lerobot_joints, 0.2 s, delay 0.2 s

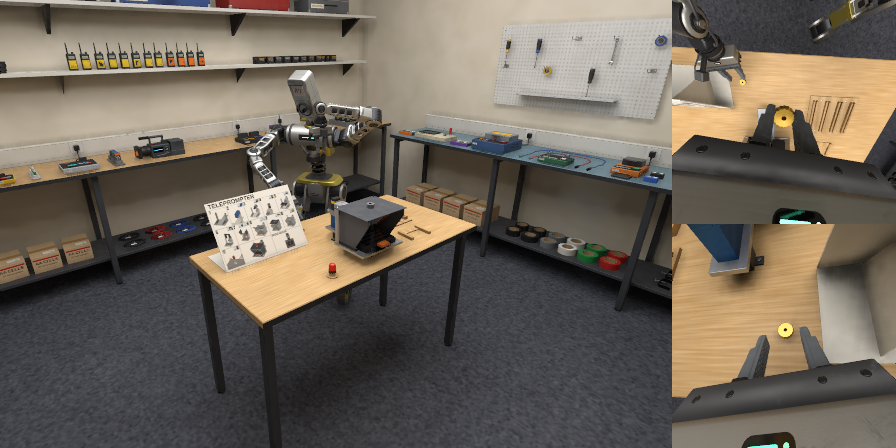R joints 76 6 -102 59 -75 29 -28, 559 115 62, 24 66 -71, 94 -35 -1, 44. L joints 132 44 -104 102 -57 100 106, 389 189 386, 0 0 -100, -76 65 0, 25. Torso joints 431. Base. Camera 2333 953 874, -87 -31 -39, -33 94 -1
{"right_j1.pos": 75.7, "right_j2.pos": 6.0, "right_j3.pos": -102.4, "right_j4.pos": 59.1, "right_j5.pos": -74.8, "right_j6.pos": 28.9, "right_j7.pos": -28.0, "right_grip.pos": 40, "left_j1.pos": 132.4, "left_j2.pos": 44.1, "left_j3.pos": -104.0, "left_j4.pos": 101.7, "left_j5.pos": -57.3, "left_j6.pos": 100.1, "left_j7.pos": 106.1, "left_grip.pos": 23, "t1.pos": 431.4, "forward.pos": 0.0, "left.pos": 0.0, "turn_left.pos": 0.0}

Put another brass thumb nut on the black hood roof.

{"right_j1.pos": 75.1, "right_j2.pos": 5.7, "right_j3.pos": -101.9, "right_j4.pos": 58.2, "right_j5.pos": -74.7, "right_j6.pos": 28.7, "right_j7.pos": -29.3, "right_grip.pos": 40, "left_j1.pos": 132.4, "left_j2.pos": 44.1, "left_j3.pos": -103.9, "left_j4.pos": 101.7, "left_j5.pos": -57.3, "left_j6.pos": 100.0, "left_j7.pos": 106.1, "left_grip.pos": 0, "t1.pos": 431.4, "forward.pos": -0.1, "left.pos": 0.0, "turn_left.pos": 0.0}
